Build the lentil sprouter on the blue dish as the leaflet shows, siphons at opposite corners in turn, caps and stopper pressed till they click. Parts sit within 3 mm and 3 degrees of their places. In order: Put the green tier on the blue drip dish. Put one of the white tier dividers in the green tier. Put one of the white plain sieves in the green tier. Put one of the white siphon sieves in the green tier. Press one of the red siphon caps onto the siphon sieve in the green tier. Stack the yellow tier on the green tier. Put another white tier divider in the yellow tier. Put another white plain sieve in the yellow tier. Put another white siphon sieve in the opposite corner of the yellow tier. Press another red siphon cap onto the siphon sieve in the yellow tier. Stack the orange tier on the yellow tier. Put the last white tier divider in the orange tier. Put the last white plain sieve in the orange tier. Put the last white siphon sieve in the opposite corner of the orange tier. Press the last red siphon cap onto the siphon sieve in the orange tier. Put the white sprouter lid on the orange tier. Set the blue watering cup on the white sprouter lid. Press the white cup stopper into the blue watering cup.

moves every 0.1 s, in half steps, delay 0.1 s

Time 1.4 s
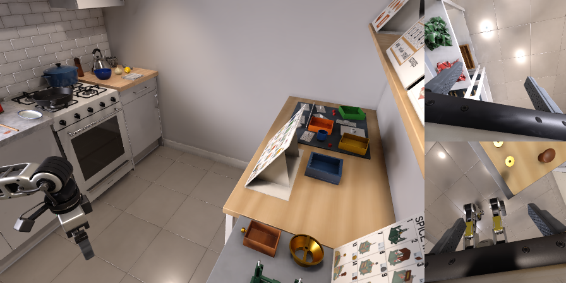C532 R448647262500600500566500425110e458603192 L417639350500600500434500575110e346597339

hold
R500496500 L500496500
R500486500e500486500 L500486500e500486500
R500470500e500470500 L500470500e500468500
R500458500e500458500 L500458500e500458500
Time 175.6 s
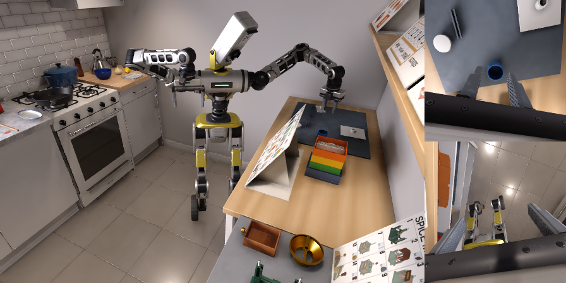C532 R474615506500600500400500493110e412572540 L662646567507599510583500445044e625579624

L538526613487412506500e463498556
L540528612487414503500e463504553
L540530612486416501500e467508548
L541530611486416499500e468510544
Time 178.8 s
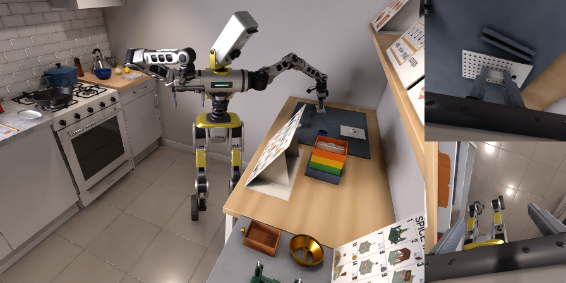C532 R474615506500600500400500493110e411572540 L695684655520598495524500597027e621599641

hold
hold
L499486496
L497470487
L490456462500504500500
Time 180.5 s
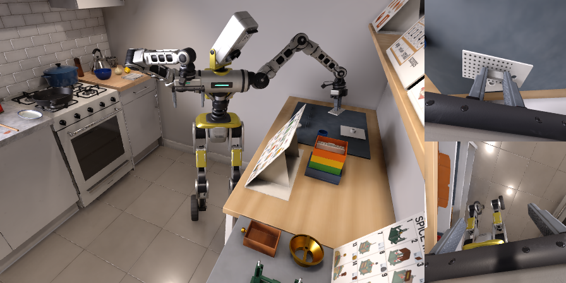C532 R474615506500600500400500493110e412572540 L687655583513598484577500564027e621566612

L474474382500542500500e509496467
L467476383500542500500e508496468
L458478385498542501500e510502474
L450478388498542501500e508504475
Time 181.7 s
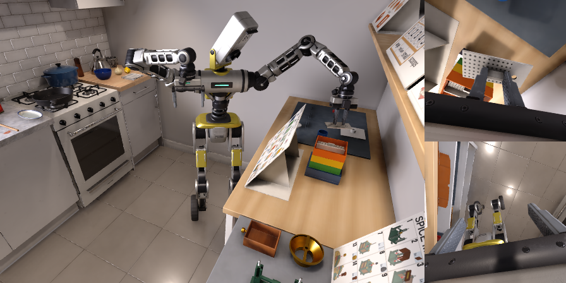C532 R474615506500600500400500493110e412572540 L650642509495598480598500478027e624565584

L431492399500528500500
L434496397497526500500
L438502396497524500500
L445510400498520501500e486532416
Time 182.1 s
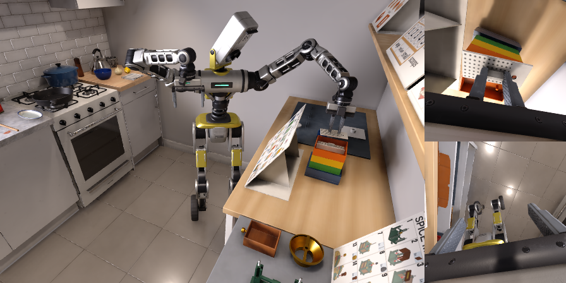C532 R474615506500600500400500493110e412572540 L635642487492598482591500459027e620568566

L458518410498516501500e495544427
L475522438497510500500e500540449
L487520464e500526469
L496510485497502500500
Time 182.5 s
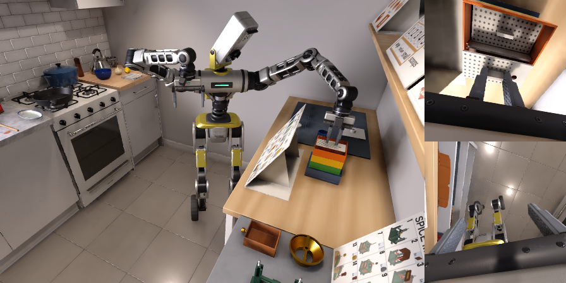C532 R474615506500600500400500493110e412572540 L630646475490598482589500454027e620575554

L501502494
L503502500500500500500
hold
hold
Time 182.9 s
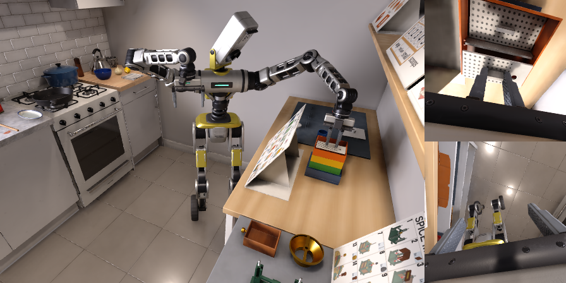C532 R474615506500600500400500493110e412572540 L630647475490598482588500453027e620576553

L500498500
hold
L500496500
hold
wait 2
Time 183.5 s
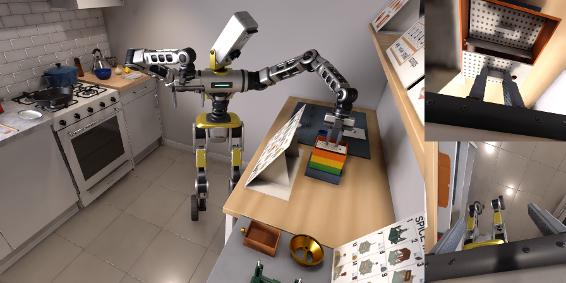C532 R474615506500600500400500493110e412572540 L630646475490598481588500453027e620576553

L500502500
L500506500
L498510501500500497500
L501512502
L500510500
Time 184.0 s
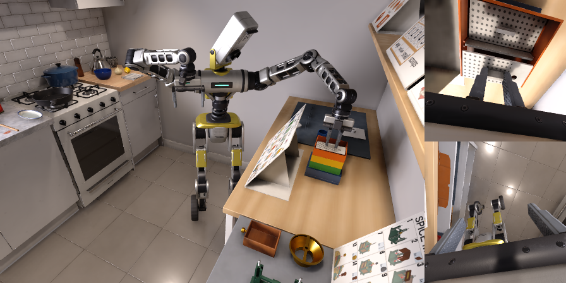C532 R474615506500600500400500493110e412572540 L630648475491598482588499453027e619576553

L500510500
L500510500
L500510500
L500508500
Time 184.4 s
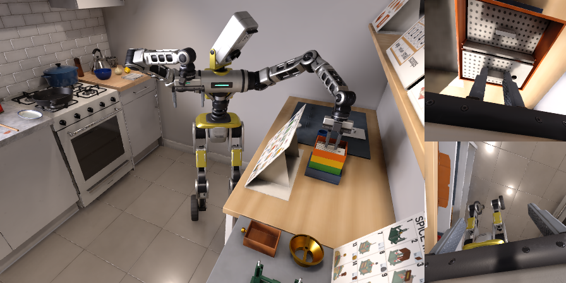C532 R474615506500600500400500493110e412572540 L630651475491598482588499453027e620577553

L500508500
L500510500
L500510500
L500510500
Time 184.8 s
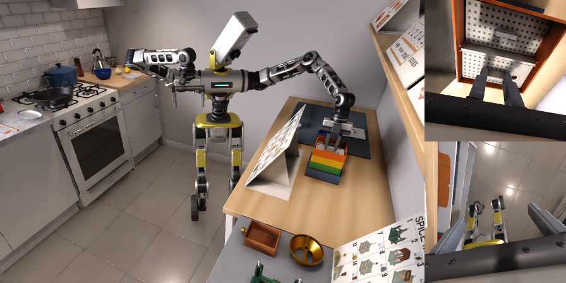C532 R474615506500600500400500493110e412572540 L630652475491598482588499453027e620577552

L500510500
L500510500
L500510500
L500510500
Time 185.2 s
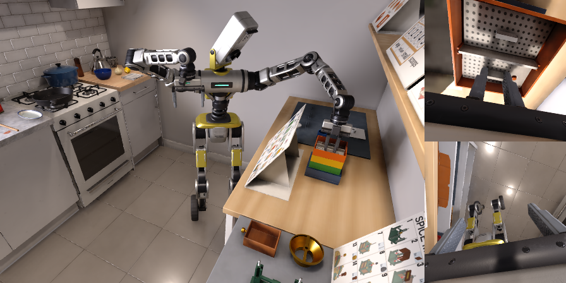C532 R474615506500600500400500493110e412572540 L630655475491598482588499453027e620578552

L500510500
L500508500
hold
hold
